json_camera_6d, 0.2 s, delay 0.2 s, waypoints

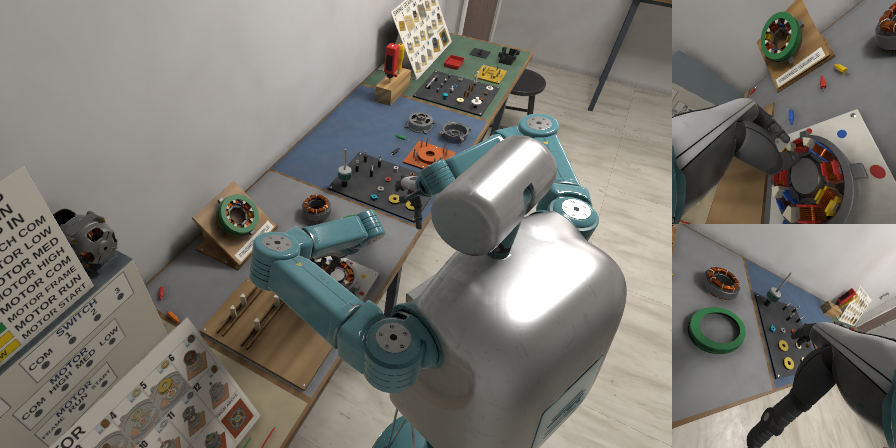R 202 -42 1356, 0 70 71, -25 -69 68, 96, tips 15 -32 111, 21 125 112, 4 125 112. L -36 123 1298, -4 70 71, 99 11 -5, 9, tips 16 -31 124, 16 -66 125, 6 -44 67. Base. Camera 1062, 0 -70 -71
{"right": {"position": [0.202, -0.042, 1.356], "rotation": [-0.969, 0.177, -0.173, -0.247, -0.689, 0.681], "gripper": 0.096, "thumb": [0.015, -0.032, 0.111], "index": [0.021, 0.125, 0.112], "middle": [0.004, 0.125, 0.112]}, "left": {"position": [-0.036, 0.123, 1.298], "rotation": [0.109, -0.705, 0.701, 0.993, 0.108, -0.045], "gripper": 0.009, "thumb": [0.016, -0.031, 0.124], "index": [0.016, -0.066, 0.125], "middle": [0.006, -0.044, 0.067]}, "base": [0.000, 0.000, 0.000]}

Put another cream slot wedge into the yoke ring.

{"right": {"position": [0.202, -0.042, 1.356], "rotation": [-0.969, 0.177, -0.173, -0.247, -0.689, 0.681], "gripper": 0.096, "thumb": [0.015, -0.032, 0.111], "index": [0.021, 0.125, 0.112], "middle": [0.004, 0.125, 0.112]}, "left": {"position": [-0.049, 0.112, 1.278], "rotation": [0.109, -0.706, 0.700, 0.993, 0.102, -0.053], "gripper": 0.015, "thumb": [0.015, -0.024, 0.125], "index": [0.016, -0.066, 0.125], "middle": [0.006, -0.044, 0.074]}, "base": [0.000, 0.000, 0.000]}
